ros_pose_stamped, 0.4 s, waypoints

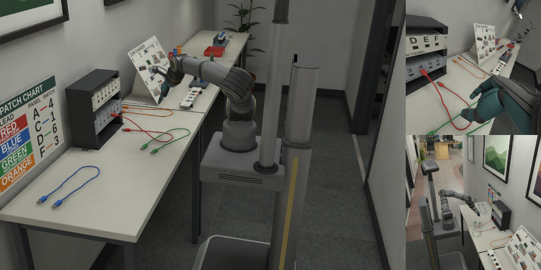R 395 -54 188, 37 21 -91, 20 -97 -14, 14, tips 13 21 105, 13 59 105, 6 37 62. Base. Camera -102 1437 797, 19 -88 -44, -98 -22 2
pose: {position: {x: 0.3950, y: -0.0535, z: 0.1884}, orientation: {x: -0.972, y: -0.084, z: -0.198, w: 0.090}}
gripper: {position: 0.0144}
thumb: {thumb_x: 0.0125, thumb_y: 0.0206, thumb_z: 0.1048}
index: {index_x: 0.0130, index_y: 0.0585, index_z: 0.1052}
middle: {middle_x: 0.0056, middle_y: 0.0366, middle_z: 0.0622}
base: {forward: 0.0000, left: 0.0000, turn_left: 0.000}

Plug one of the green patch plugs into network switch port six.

pose: {position: {x: 0.3955, y: -0.0229, z: 0.1426}, orientation: {x: -0.915, y: -0.294, z: -0.133, w: 0.243}}
gripper: {position: 0.0148}
thumb: {thumb_x: 0.0126, thumb_y: 0.0204, thumb_z: 0.1048}
index: {index_x: 0.0130, index_y: 0.0590, index_z: 0.1059}
middle: {middle_x: 0.0056, middle_y: 0.0366, middle_z: 0.0623}
base: {forward: 0.0001, left: 0.0000, turn_left: 0.000}
